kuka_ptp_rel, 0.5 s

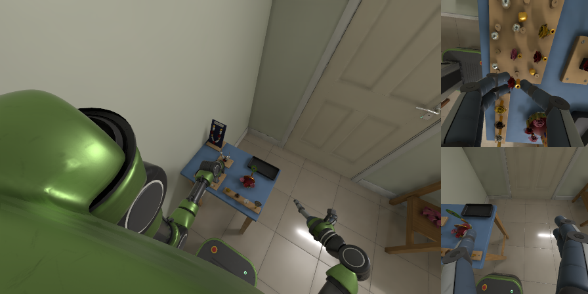R joints 16 -23 120 58 -78 44, 465 -189 275, 76 11 -64, 14 -99 0, 126, tips 0 -75 146, 12 74 147, -12 74 147. L joints 12 -9 87 11 -40 163, 450 286 66, -1 0 -100, 100 2 -1, 15, tips 0 17 145, 12 -16 146, -12 -14 146. Torso joints 810. Base. Head 32 56. Camera 92 39 1024, 47 30 -83, 54 -84 0

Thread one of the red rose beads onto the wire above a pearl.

L: PTP_REL {A1 2.40, A2 10.37, A3 -0.16, A4 1.21, A5 -11.69, A6 -4.64}
L: GRIP(0.0)
